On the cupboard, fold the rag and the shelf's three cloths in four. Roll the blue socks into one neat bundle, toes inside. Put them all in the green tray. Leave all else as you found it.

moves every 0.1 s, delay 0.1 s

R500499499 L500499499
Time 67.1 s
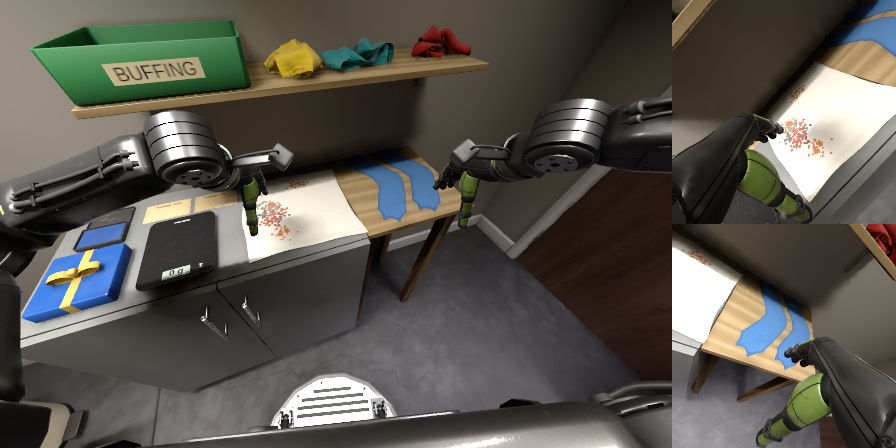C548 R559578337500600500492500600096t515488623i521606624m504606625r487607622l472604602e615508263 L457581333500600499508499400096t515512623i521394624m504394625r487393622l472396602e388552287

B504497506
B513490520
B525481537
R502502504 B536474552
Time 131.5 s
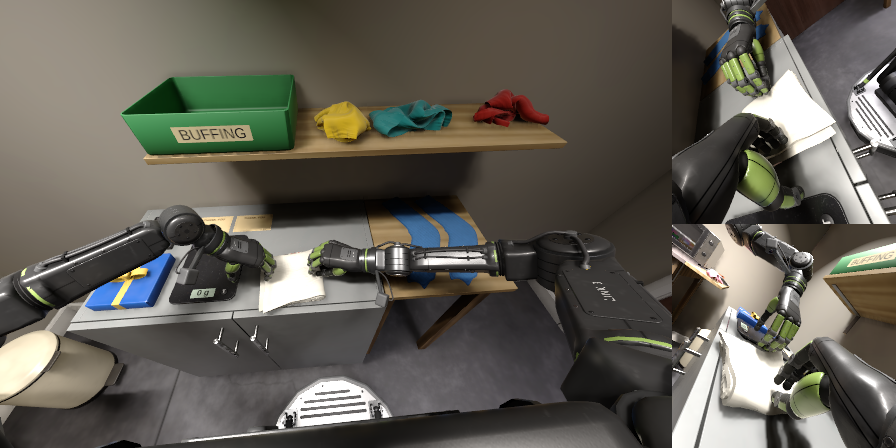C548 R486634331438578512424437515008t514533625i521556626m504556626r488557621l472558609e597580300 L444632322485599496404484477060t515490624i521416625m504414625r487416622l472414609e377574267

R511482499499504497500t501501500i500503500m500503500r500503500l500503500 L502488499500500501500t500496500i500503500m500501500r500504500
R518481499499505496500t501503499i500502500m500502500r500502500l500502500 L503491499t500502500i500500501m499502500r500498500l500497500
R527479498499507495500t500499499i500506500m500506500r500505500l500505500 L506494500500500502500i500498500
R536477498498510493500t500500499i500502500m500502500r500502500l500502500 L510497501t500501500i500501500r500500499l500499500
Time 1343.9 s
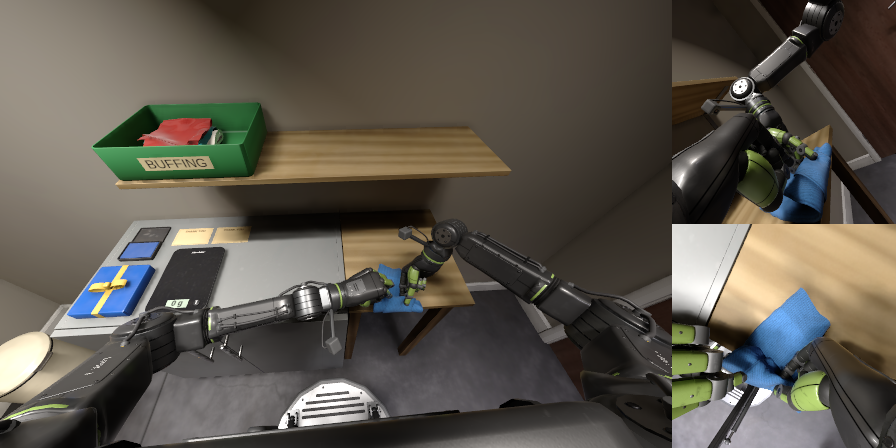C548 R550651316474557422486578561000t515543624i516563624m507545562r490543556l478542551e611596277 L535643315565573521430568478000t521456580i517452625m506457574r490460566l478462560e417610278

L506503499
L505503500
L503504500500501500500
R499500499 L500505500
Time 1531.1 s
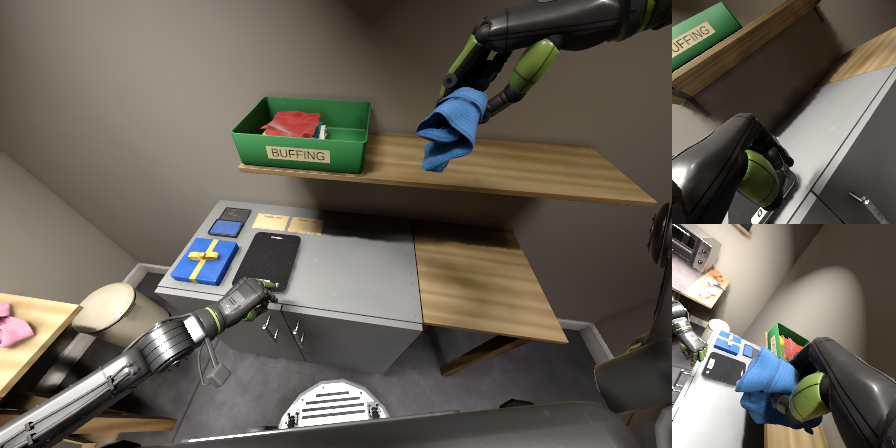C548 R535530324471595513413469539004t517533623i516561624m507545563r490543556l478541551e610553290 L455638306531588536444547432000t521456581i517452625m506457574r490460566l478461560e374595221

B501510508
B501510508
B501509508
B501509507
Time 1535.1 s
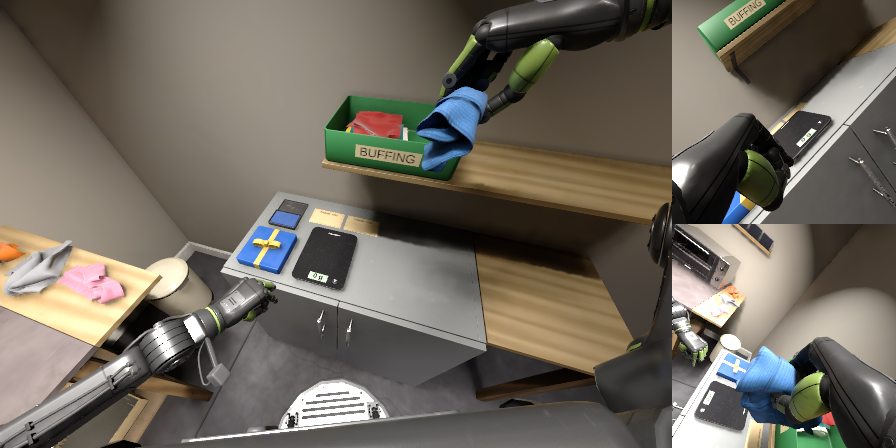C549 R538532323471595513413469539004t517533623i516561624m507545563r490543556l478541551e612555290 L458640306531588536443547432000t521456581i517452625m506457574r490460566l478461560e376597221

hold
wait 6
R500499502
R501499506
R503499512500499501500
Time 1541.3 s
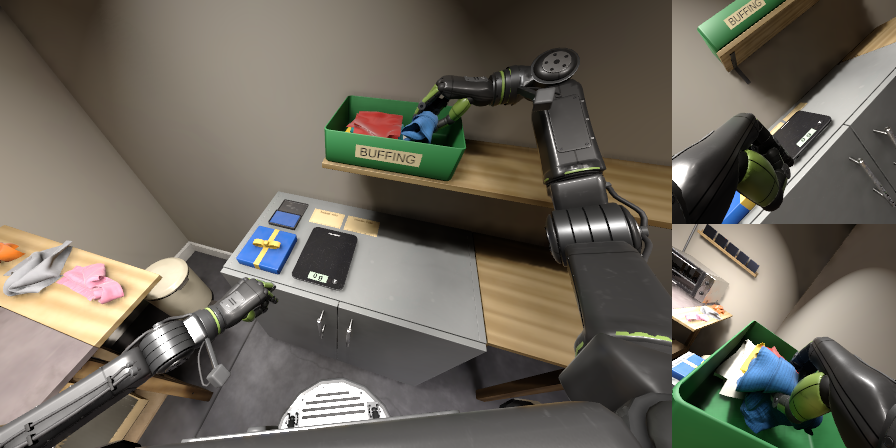C549 R547559375447584512420445523004t517534623i516561624m507545563r490543556l478541551e596570303 L458640306531588536443547432000t521456581i517452625m506457574r490460566l478461560e376597221

R505500497499500496500
R506500497499500495500
R506499497499500494500
R506499497498500495500
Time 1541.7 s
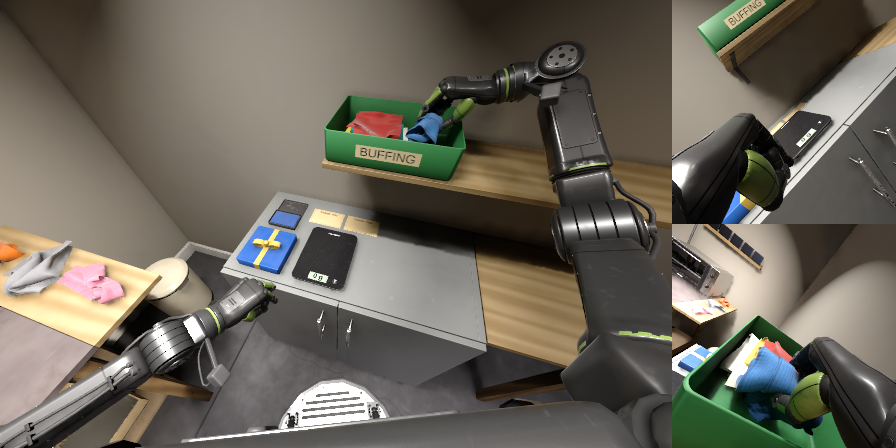C549 R549560374451587511417450524004t517534623i516561624m507545563r490543556l478541551e596568303 L458640306531588536443547432000t521456581i517452625m506457574r490460566l478461560e376597221

R505500497498500495500
R505499497499500496500
R504499498500500497500
R502499498500500498500
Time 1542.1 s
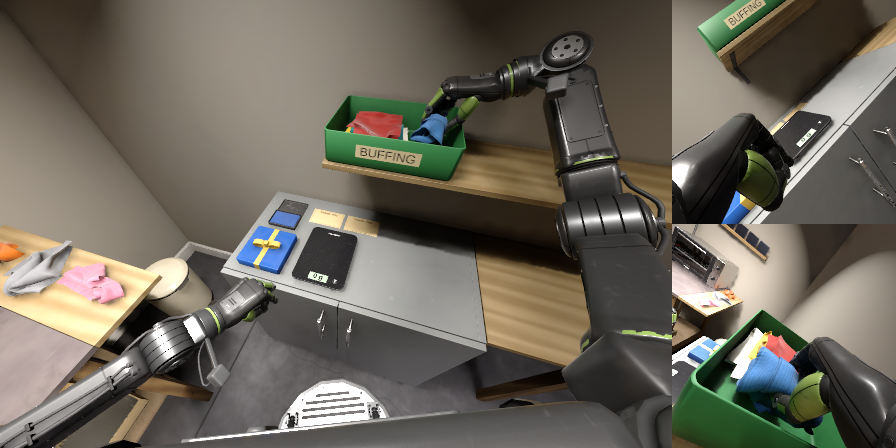C549 R552560374458590508413458526004t517534623i516561624m507545563r490543556l478541551e597565303 L458640306531588536443547432000t521456581i517452625m506457574r490460566l478461560e376597221

hold
R500499499
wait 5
R499498498
hold
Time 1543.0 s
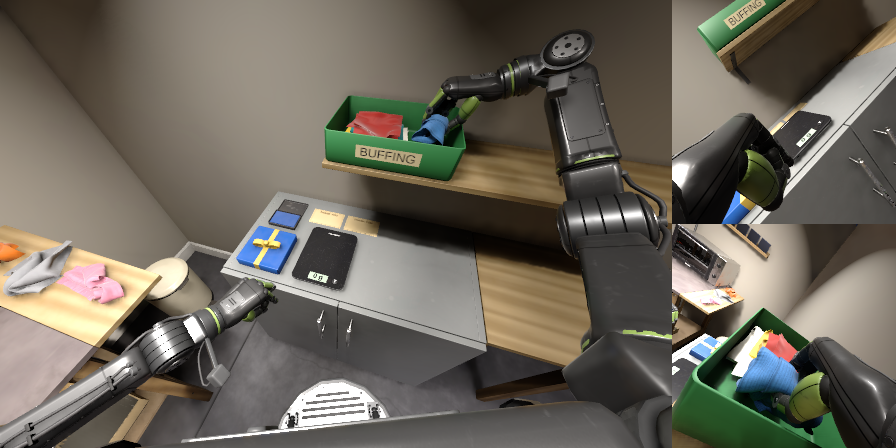C549 R553560374459591508413459526004t517534623i516561624m507545563r490543556l478541551e597565303 L458640306531588536443547432000t521456581i517452625m506457574r490460566l478461560e376597221

hold
hold
R500497499
R500495499500500501500
R500492499501500502500
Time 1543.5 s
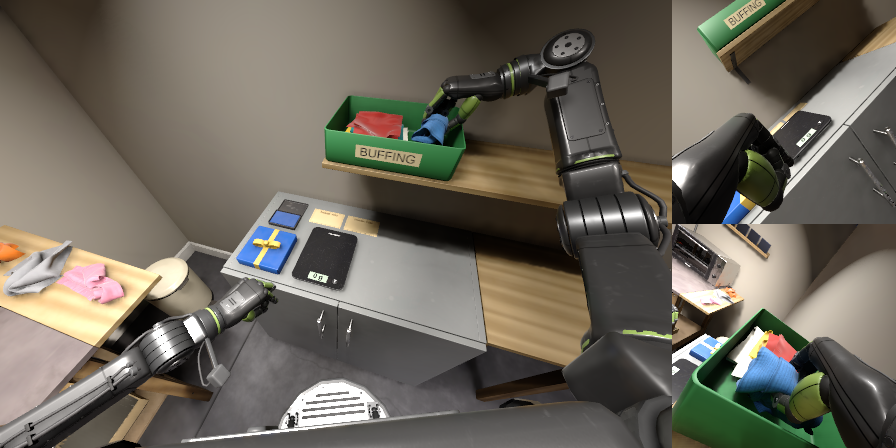C549 R553560374459591508413459526004t517534623i516561624m507545563r490543556l478541551e597565303 L458640306531588536443547432000t521456581i517452625m506457574r490460566l478461560e376597221

R499490499501500503500
R499489499501499503500
R499489499501499503500
R499491499501500504500
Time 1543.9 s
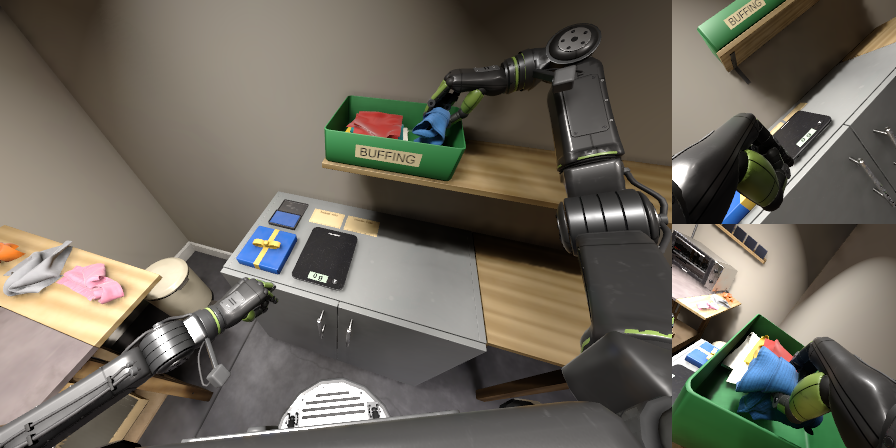C549 R552556374456589509414455525004t517534623i516561624m507545563r490543556l478541551e596563304 L458640306531588536443547432000t521456581i517452625m506457574r490460566l478461560e376597221

R498493499501500505500
R497495499502500505500
R496497500502500505500
R495498500502500506500
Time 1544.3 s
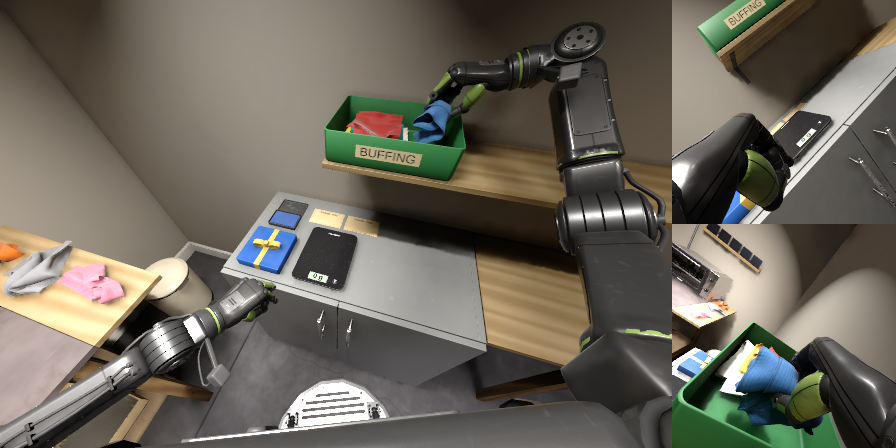C549 R551553374450586511417449524004t517534623i516561624m507545563r490543556l478541551e596564304 L458640306531588536443547432000t521456581i517452625m506457574r490460566l478461560e376597221

R493499501502500507500
R493499501502500507500
R493498500502500507500
R495499500502500505500
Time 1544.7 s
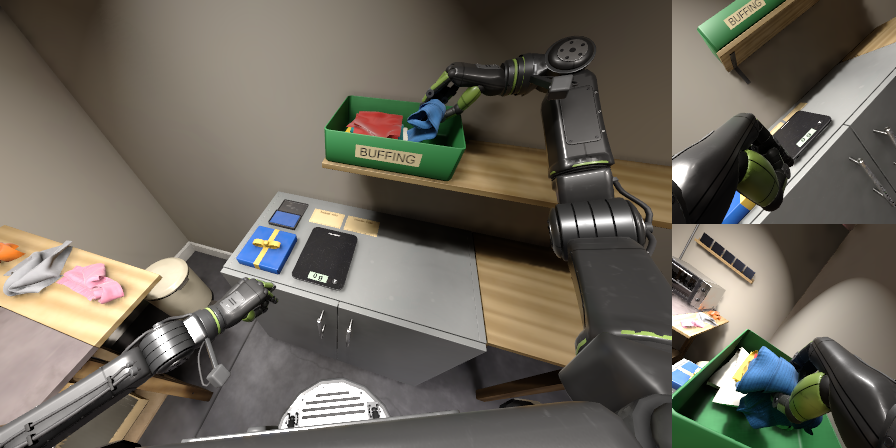C549 R549553375443581513422442522004t517534623i516561624m507545563r490543556l478541551e595568303 L458640306531588536443547432000t521456581i517452625m506457574r490460566l478461560e376597221

R497499500501500503500
R498499499
hold
hold
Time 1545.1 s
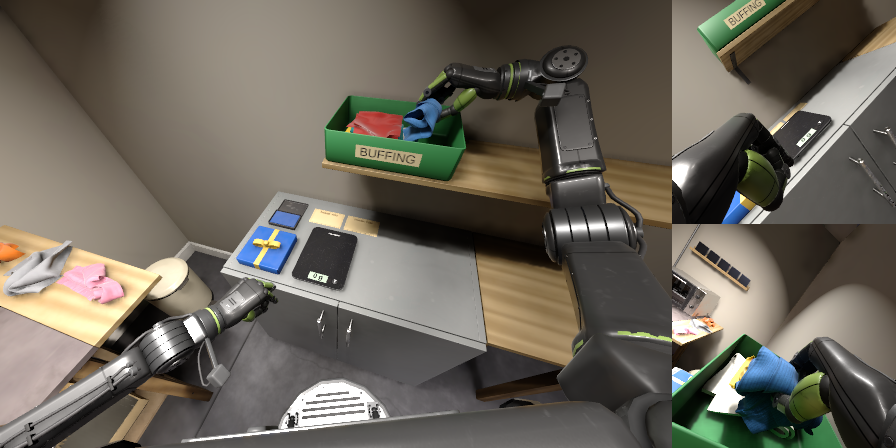C549 R547553376438577514426436521004t517534623i516561624m507545563r490543556l478541551e595570303 L458640306531588536443547432000t521456581i517452625m506457574r490460566l478461560e376597221

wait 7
R500500498
Re503499498
R500501498
R501503498
R500504498501500501500
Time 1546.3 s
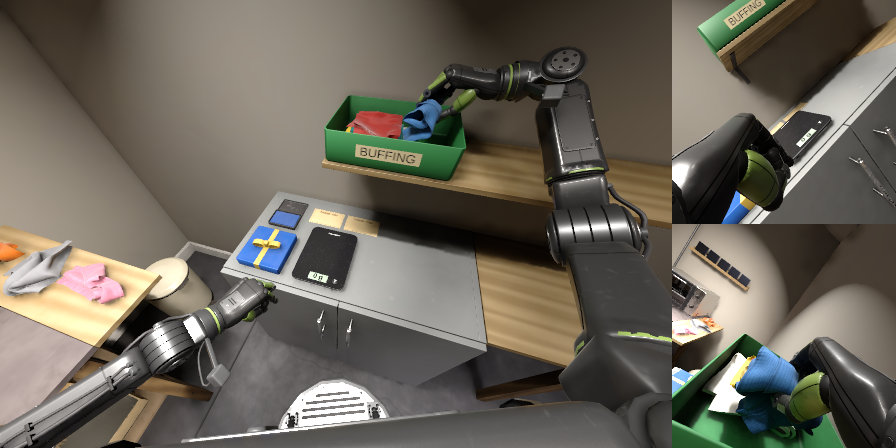C549 R547553375438577514426436521004t517534623i516561624m507545563r490543556l478541551e596570303 L458640306531588536443547432000t521456581i517452625m506457574r490460566l478461560e376597221

R500503499
R501503499
R501503498
R501502498
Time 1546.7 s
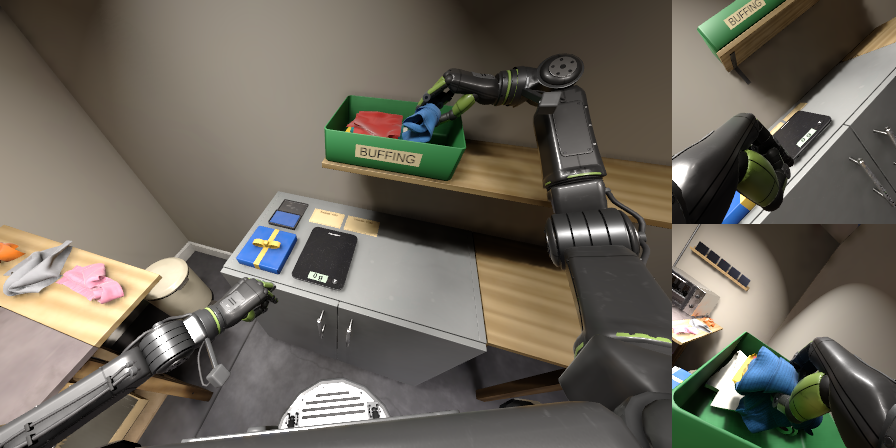C549 R547555375437576515427435521004t517534623i516561624m507545563r490543556l478541551e596572302 L458640306531588536443547432000t521456581i517452625m506457574r490460566l478461560e376597221

R502501498
R503501498499500499500
R503500498
R504500497500500498500
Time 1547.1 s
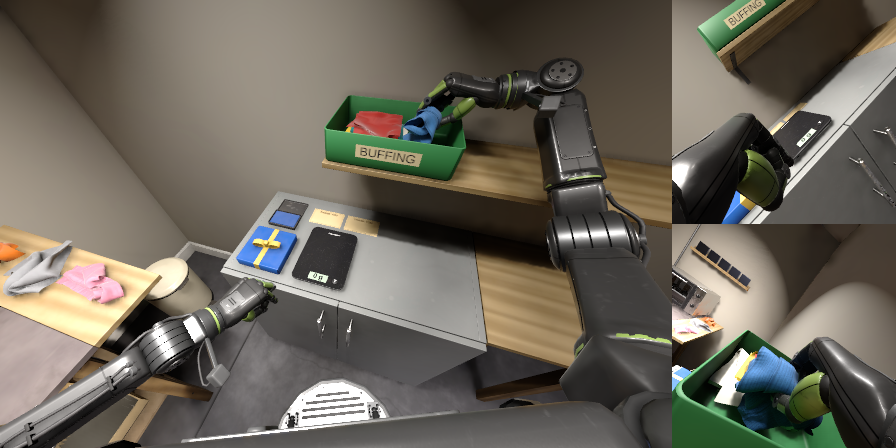C549 R548557375438577514426436521004t517534623i516561624m507545563r490543556l478541551e597572301 L458640306531588536443547432000t521456581i517452625m506457574r490460566l478461560e376597221

R504500497500500498500
R504500497499500498500
R504501498499500497500
R504501498499500495500
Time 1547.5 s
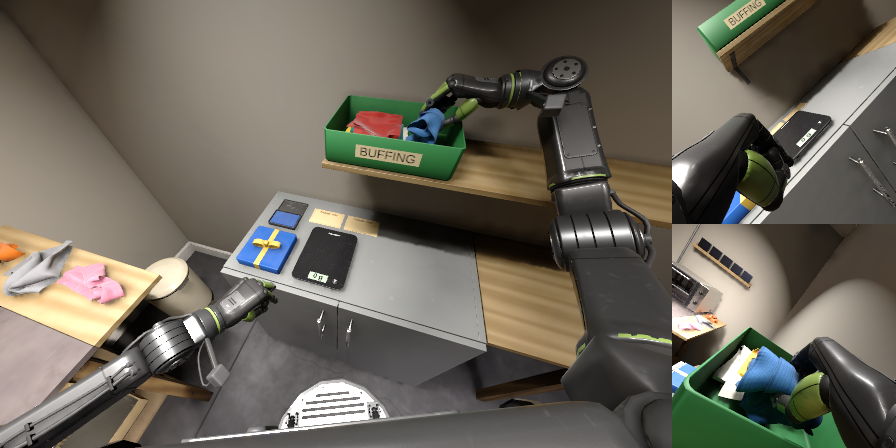C549 R549557374439578514425438522004t517534623i516561624m507545563r490543556l478541551e597571301 L458640306531588536443547432000t521456581i517452625m506457574r490460566l478461560e376597221

R504501497499500494500
R504501497498500492500
R503501498497500491500
R503501498497500490500
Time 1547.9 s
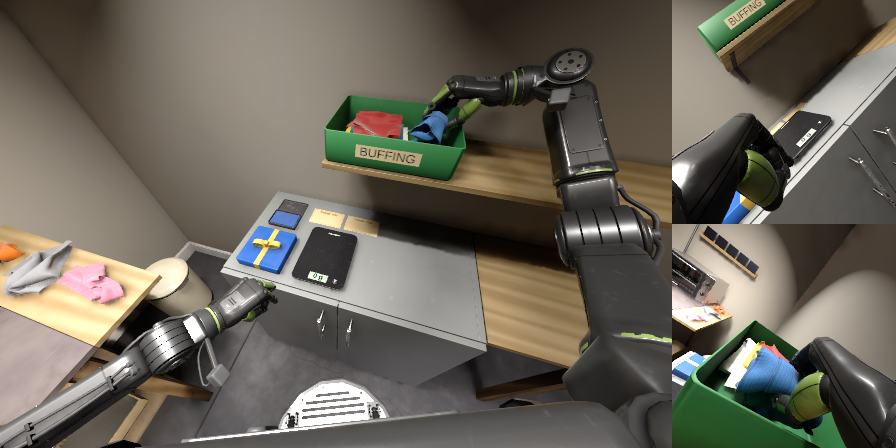C549 R552559374447584512419446524004t517534623i516561624m507545563r490543556l478541551e598569301 L458640306531588536443547432000t521456581i517452625m506457574r490460566l478461560e376597221

R502500498498500490500
R501500498498500492500
R501500498499500495500
hold
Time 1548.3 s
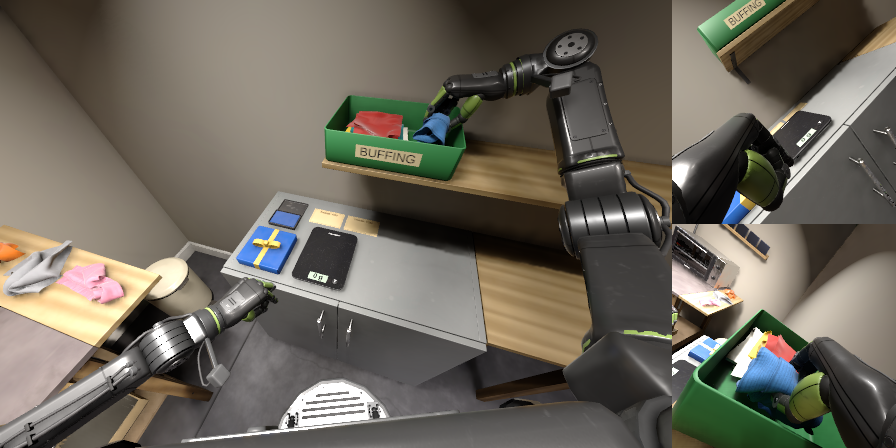C549 R553560373459591508413459526004t517534623i516561624m507545563r490543556l478541551e597564303 L458640306531588536443547432000t521456581i517452625m506457574r490460566l478461560e376597221

hold
R500499499500500500500
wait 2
R500498498
hold
R500499498499500498500
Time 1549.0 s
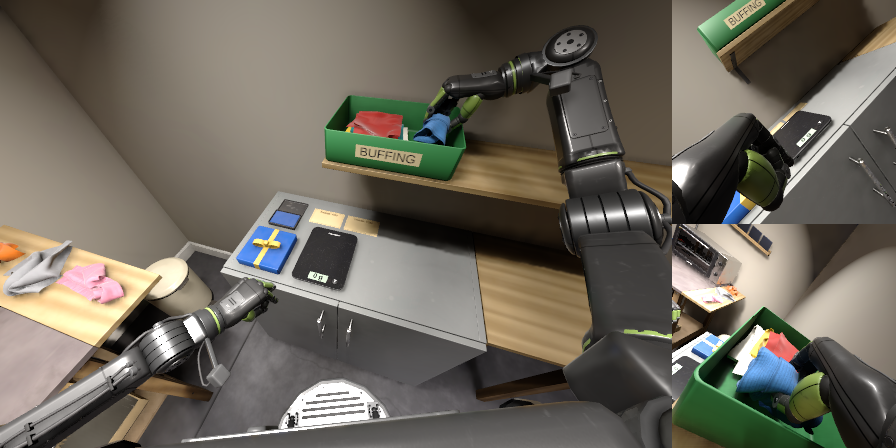C549 R554560373461592508412460526004t517534623i516561624m507545563r490543556l478541551e597564303 L458640306531588536443547432000t521456581i517452625m506457574r490460566l478461560e376597221

R500500499499500496500
R500500499498500494500
R500500499497500491500
R500501499497500488500
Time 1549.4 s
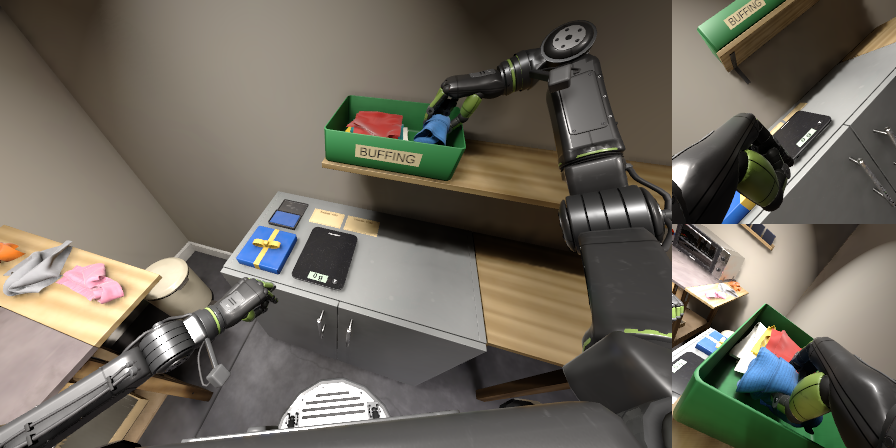C549 R554560373466594506410466526004t517534623i516561624m507545563r490543556l478541551e596562304 L458640306531588536443547432000t521456581i517452625m506457574r490460566l478461560e376597221

R500501498497500487500
R500501498496500487500
R500501498496500488500
R500501499497500489500
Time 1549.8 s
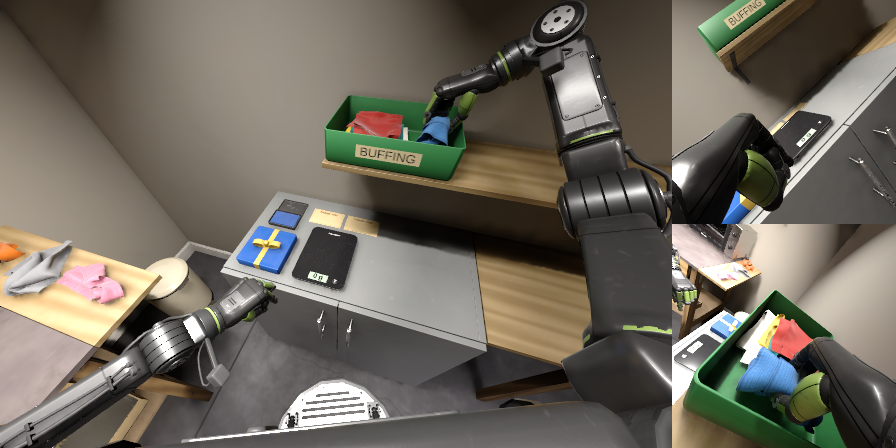C549 R555561373482598502406482528004t517534623i516561624m507545563r490543556l478541551e593556306 L458640306531588536443547432000t521456581i517452625m506457574r490460566l478461560e376597221

R501501499498500490500i501493498
R501502498498500491500
R500501498498499491500
R500501499497500491500
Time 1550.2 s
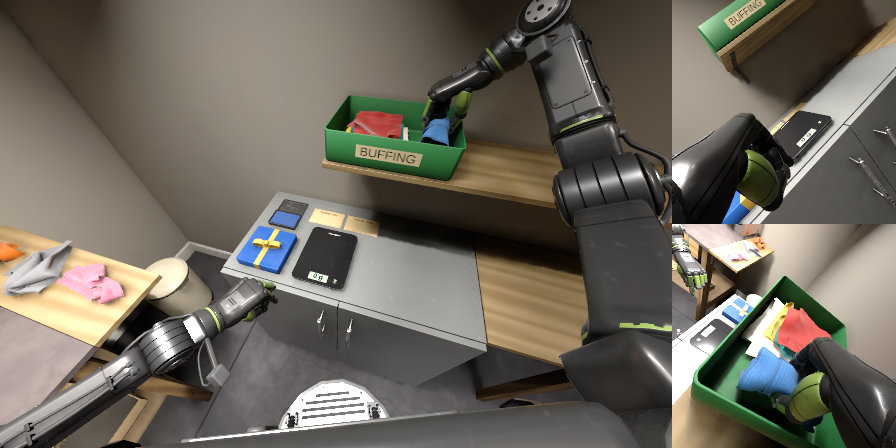C549 R556563373500600496404501528004t516533623i516561624m507545563r490543556l478541551e590552308 L458640306531588536443547432000t521456581i517452625m506457574r490460566l478461560e377597221

R500501498497500492500
R500502498498500493500
R501501499499500493500
R500501499499500494500
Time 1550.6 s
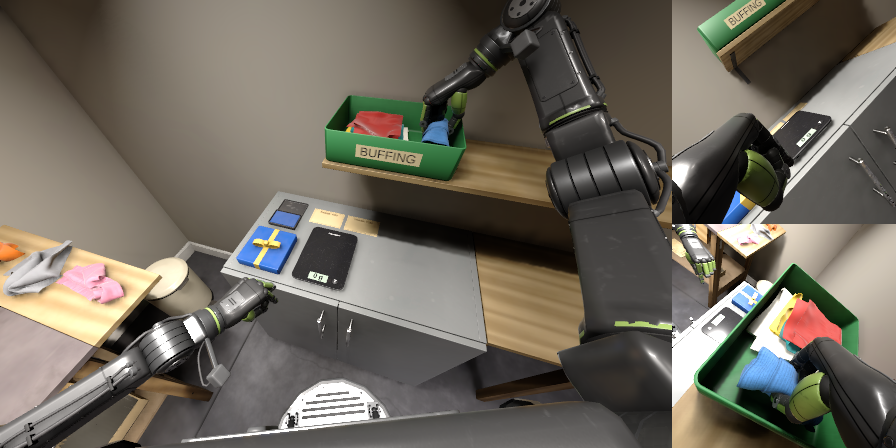C549 R556564372512599492405513528004t516533623i516561624m507545563r490543556l478541551e587549309 L458640306531588536443547432000t521456581i517452625m506457574r490460566l478461560e377597221

R499502499498500494500
R499503499498500494500
R499503499499500495500
R500503499499500496500
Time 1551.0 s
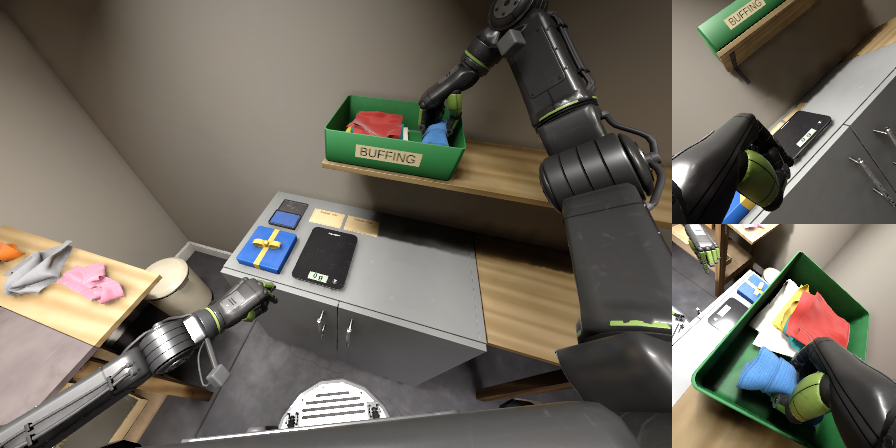C549 R556565373520597490406522527004t516533623i516560624m507545563r490543556l478541551e584548311 L458640306531588536443547432000t521456581i517452625m506457574r490460566l478461560e377597221

R500502498499500496500
R500501498
R500500499500500498500
R500500499
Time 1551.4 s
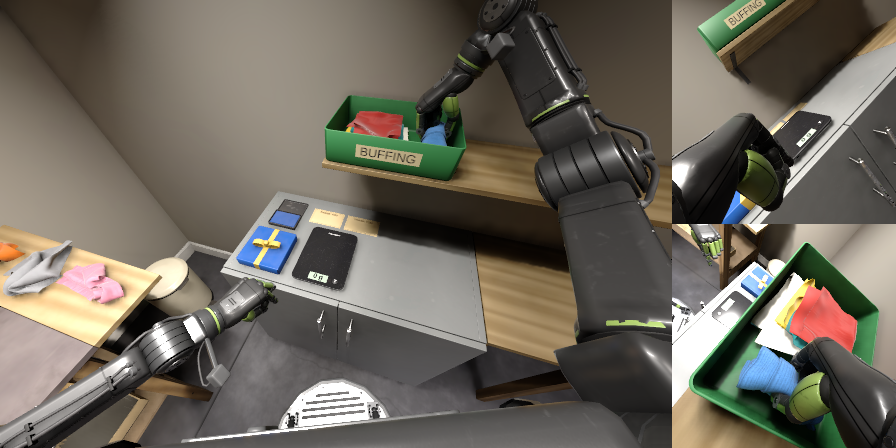C549 R556566372526596488408528527004t516533623i516560624m507545563r490543556l478541551e583547311 L458640306531588536443547432000t521456581i517452625m506457574r490460566l478461560e377597221

hold
hold
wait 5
R501500498
R501501498
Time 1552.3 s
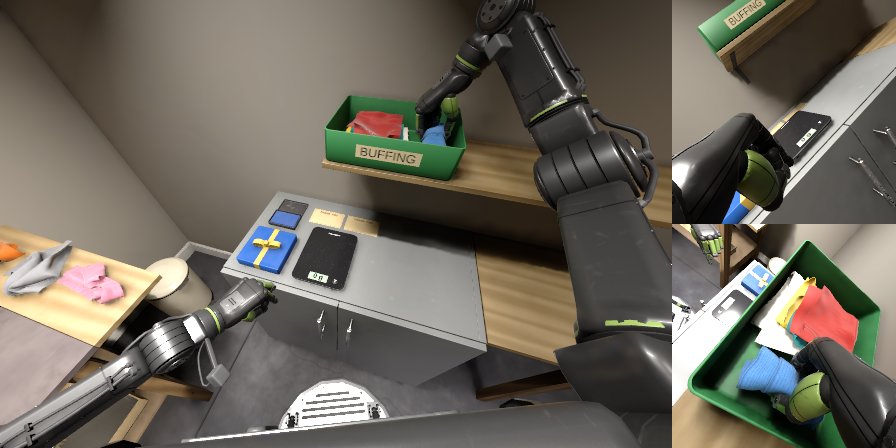C549 R556567372527595488408530527004t516533623i516560624m507545563r490543556l478541551e582547311 L458640306531588536443547432000t521456581i517452625m506457574r490460566l478461560e377597221

R501501499
R501501499
R501502498
R501502498
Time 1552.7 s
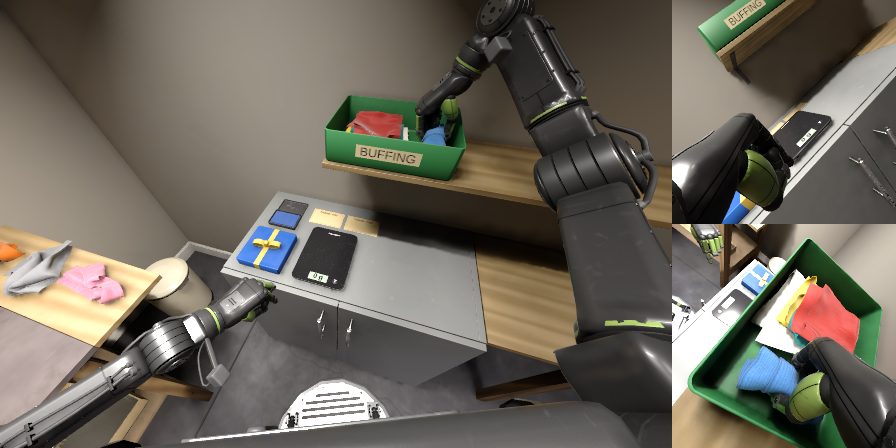C549 R556568372527595488408530527004t516533623i516560624m507545563r490543556l478541551e583548311 L458640306531588536443547432000t521456581i517452625m506457574r490460566l478461560e377597221

R501501499
hold
hold
R500500498
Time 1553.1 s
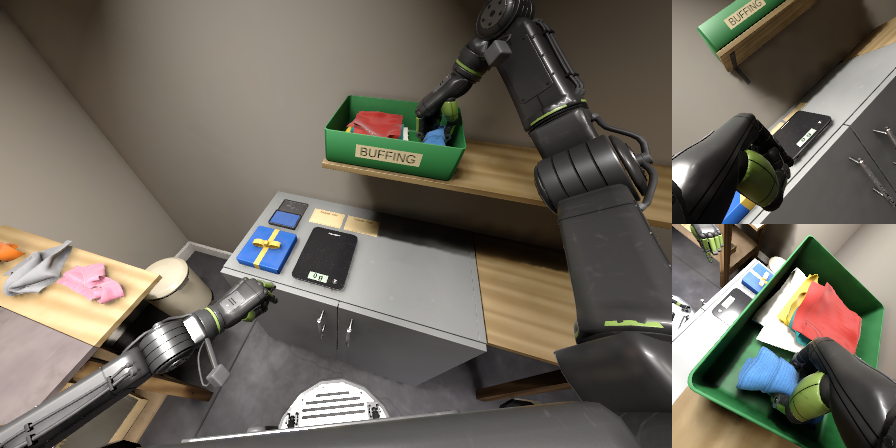C549 R557569372527595488408529527004t516533623i516560624m507545563r490543556l478541551e583549311 L458640306531588536443547432000t521456581i517452625m506457574r490460566l478461560e377597221

hold
hold
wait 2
R499499499
R499499499500499501500t500504499i501496499m500500502r500499501l500500501
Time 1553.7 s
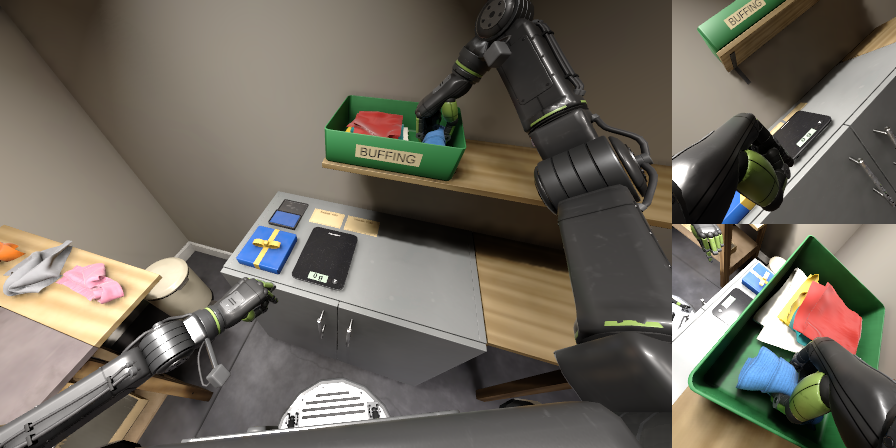C549 R557569372527595488408530527004t516533623i516560624m507545563r490543556l478541551e583549311 L458640306531588536443547432000t521456581i517452625m506457574r490460566l478461560e377597221

R498499499t499497501i500503501m500499507r500498505l500500503
R497500498501500501500t499491501i499509501m500499506r500499506l500499505
R497500498t499491501i499509501m499499508r500498508l501499504
R498499499501500501500t499492500i499507500m499500507r500499505
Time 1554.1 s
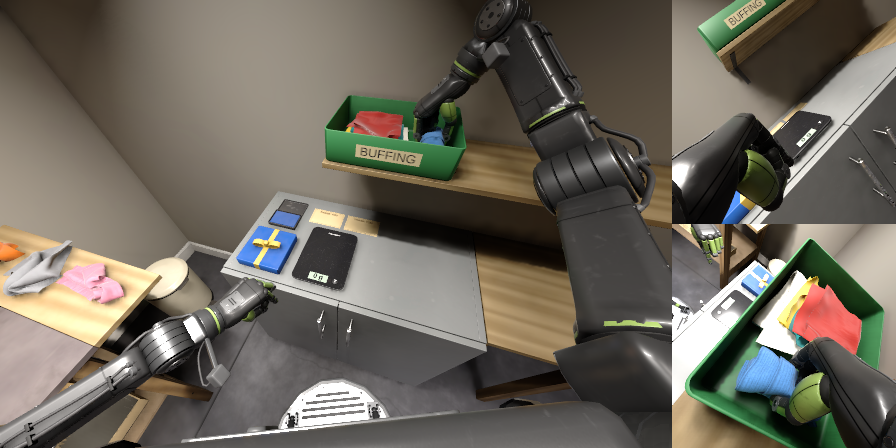C549 R556569372526596489408528527013t515527624i515567625m507544569r490541561l478541555e583549311 L458640306531588536443547432000t521456581i517452625m506457574r490460566l478461560e377597221

R498499499i500504500m499499506r500499503l500500502
R499499499500500501500t500497500i500504500m500501504l500500502
R499499499r500500501
R499499499500500501500t501498500i500504500
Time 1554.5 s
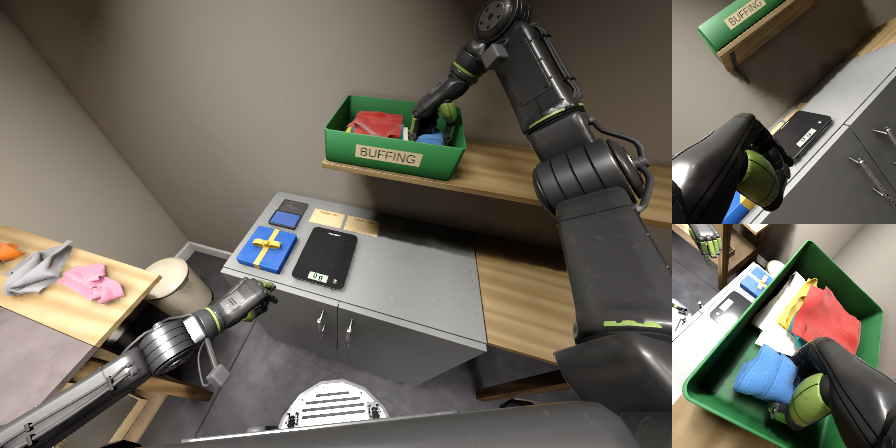C549 R555569373525596489407527527023t514521624i515574625m506543576r490540566l478540558e583550311 L458640306531588536443547432000t521456581i517452625m506457574r490460566l478461560e377597221

Ri500501500l501499501
R500499498501500501500t500497500i500501500m500500499
Rm500500498
R500499499500500501500t500497500i500501500
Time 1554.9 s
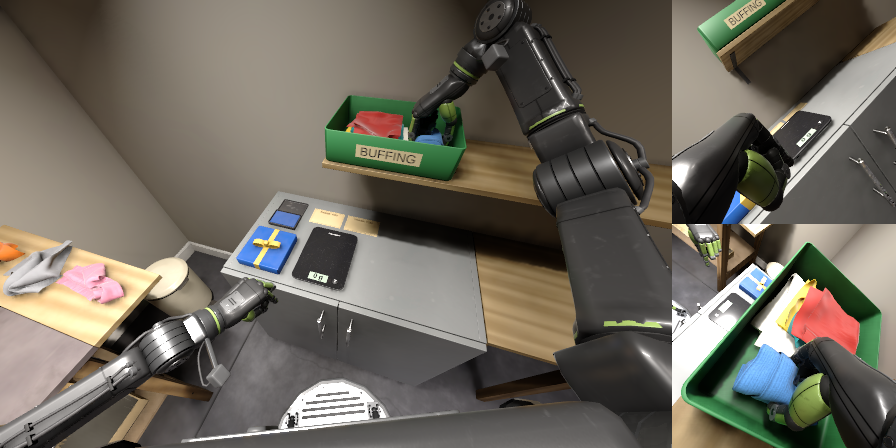C549 R554569372524597490407526527027t515518624i515576625m506544576r490540566l479539559e584550311 L458640306531588536443547432000t521456581i517452625m506457574r490460566l478461560e377597221

R500499499500500501500
Rt500497500i500503500
R500499499
R500499499500500501500t500497500i500503500
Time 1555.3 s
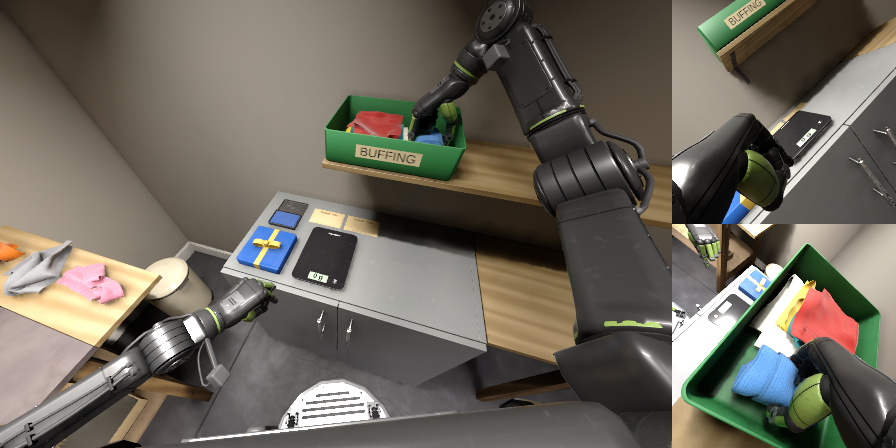C549 R554569373523597490407525527031t515515624i515579625m506544575r490540566l479539559e584551311 L458640306531588536443547432000t521456581i517452625m506457574r490460566l478461560e377597221

hold
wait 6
Rt500499500i500501500
R500498499t500498500i500502500
R499497499
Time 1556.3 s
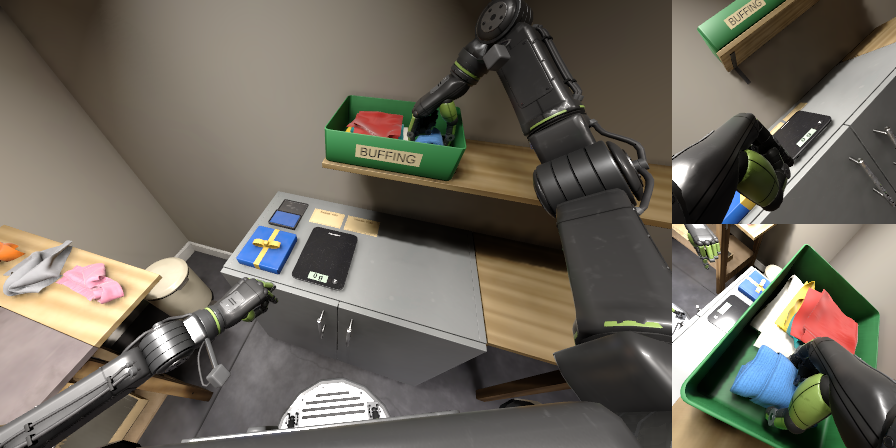C549 R554569373522597490407524527035t515512624i515581625m506544575r490540566l479539559e584551311 L458640306531588536443547432000t521456581i517452625m506457574r490460566l478461560e377597221

R499497500
R499496500
R499495500t501499500i500501500
R500495499
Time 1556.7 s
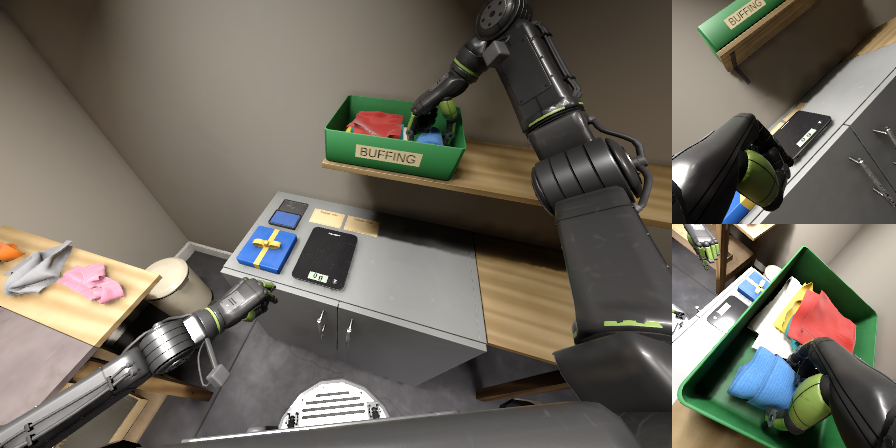C549 R554568373522597490407524527037t515511624i515582625m506544575r490540566l479539559e583550311 L458640306531588536443547432000t521456581i517452625m506457574r490460566l478461560e377597221

R500495499t500498500i500502500
R499495500
R499495500501500499500
R500494499
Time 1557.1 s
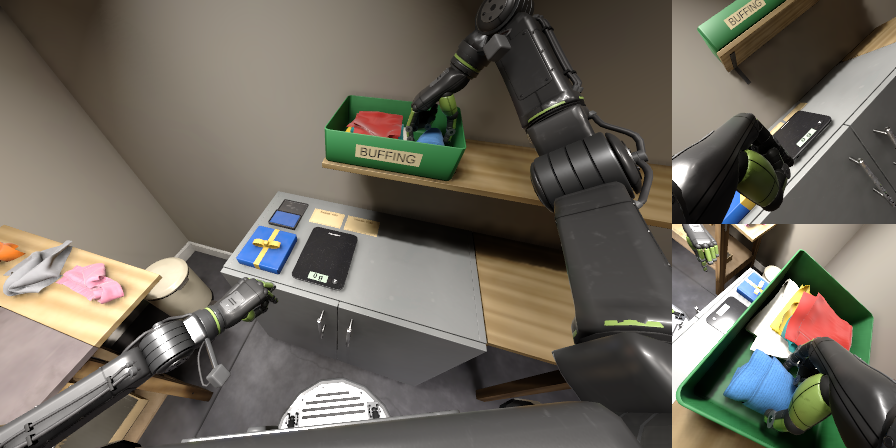C549 R553566374522597490407524527039t515509624i515584625m506544575r490540566l479539559e582548311 L458640306531588536443547432000t521456581i517452625m506457574r490460566l478461560e377597221

R500493499500500500500t500499500i500501500
R500493499500500501500
R500493499
R500493499500500501500
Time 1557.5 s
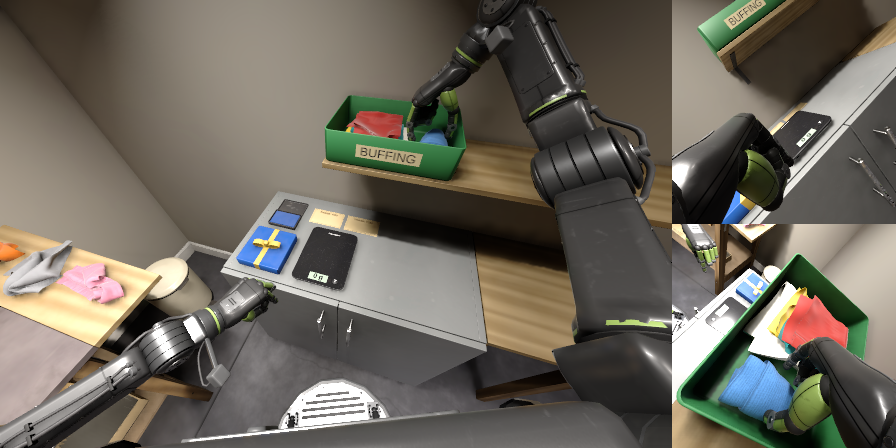C549 R553564374522597491407524527041t515509624i515585625m506544575r490540566l479539559e581546312 L458640306531588536443547432000t521456581i517452625m506457574r490460566l478461560e377597221

R500492499501500502500t500499500i500501500
R500491499501500502500
R501490499501500502500t500499500
R500490498
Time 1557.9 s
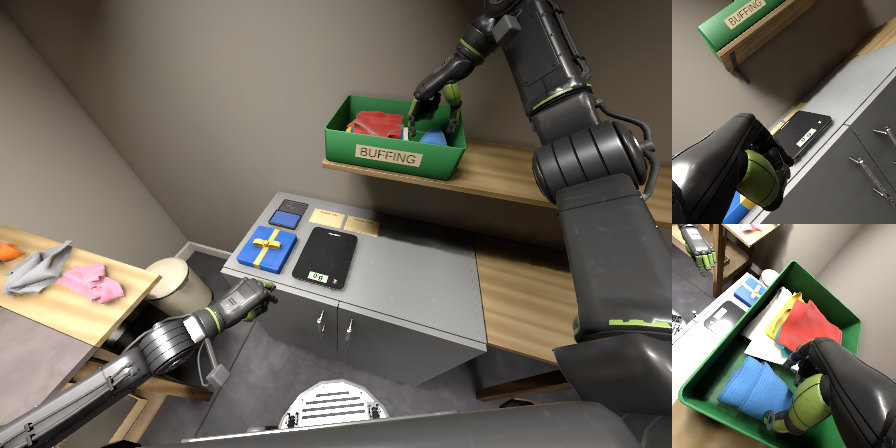C549 R553561374520598491406522527042t515508624i515586625m506544575r490540566l479539559e580545312 L458640306531588536443547432000t521456581i517452625m506457574r490460566l478461560e377597221

R500490498500500502500
R501489498501501503500
R501488497501501503500e504493496
R501486495502501504500e506493498
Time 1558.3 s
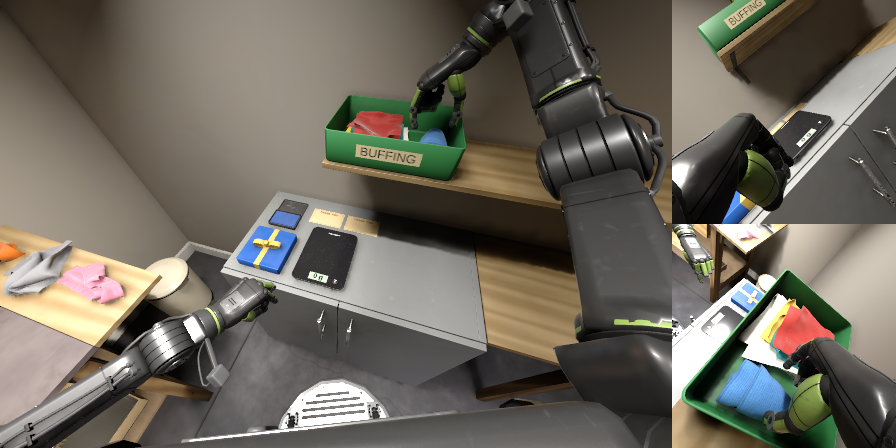C549 R553556374516598492406518528042t515508624i515586625m506544575r490540566l479539559e580542311 L458640306531588536443547432000t521456581i517452625m506457574r490460566l478461560e377597221

R501484494502502505500
R501484494502502505500
R500484494502502505500
R500485494502502505500
